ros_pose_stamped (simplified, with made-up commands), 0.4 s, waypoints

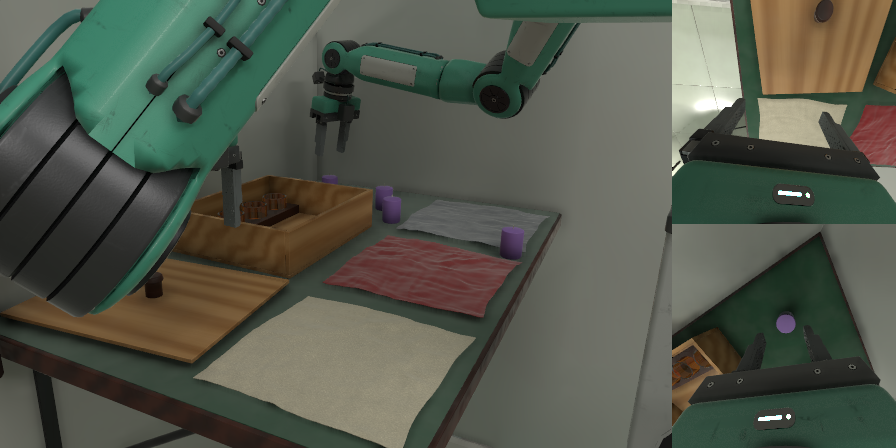R 673 -448 117, 17 -4 -98, -24 -97 -1, 56. L 406 216 152, 0 0 -100, 0 -100 0, 110. Base. Camera -95 666 371, 53 -79 -31, -83 -56 1
right_pose: {position: {x: 0.6726, y: -0.4476, z: 0.1174}, orientation: {x: 0.989, y: -0.119, z: 0.089, w: 0.007}}
right_gripper: {position: 0.0563}
left_pose: {position: {x: 0.4065, y: 0.2157, z: 0.1515}, orientation: {x: 1.000, y: 0.000, z: -0.001, w: 0.000}}
left_gripper: {position: 0.1100}
base: {forward: 0.0000, left: 0.0000, turn_left: 0.000}

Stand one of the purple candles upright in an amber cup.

right_pose: {position: {x: 0.6770, y: -0.4508, z: 0.0503}, orientation: {x: 0.988, y: -0.123, z: 0.090, w: 0.008}}
left_pose: {position: {x: 0.4066, y: 0.2160, z: 0.1514}, orientation: {x: 1.000, y: 0.000, z: -0.001, w: 0.001}}
base: {forward: 0.0001, left: 0.0002, turn_left: 0.000}
